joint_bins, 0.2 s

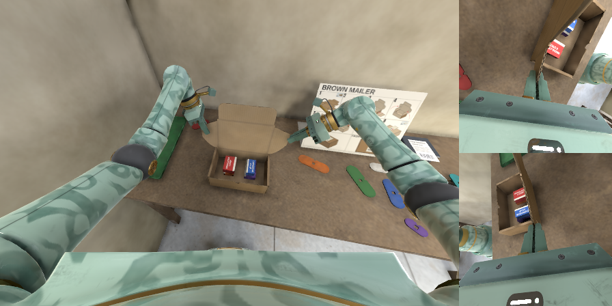R joints 43 41 -32 76 126 -99 -32, 515 -241 174, 4 73 -69, 97 -20 -16, 2. L joints 58 -1 -16 53 87 -138 -14, 563 93 171, -15 -34 -93, -99 -2 17, 2. Torso joints 383. Base. Head 0 54. Camera 122 0 629, 58 0 -81, 0 -100 0

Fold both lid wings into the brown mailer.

100 146 136 181 89 176 168 0 106 130 130 172 128 118 180 0 128 128 128 128 128 128
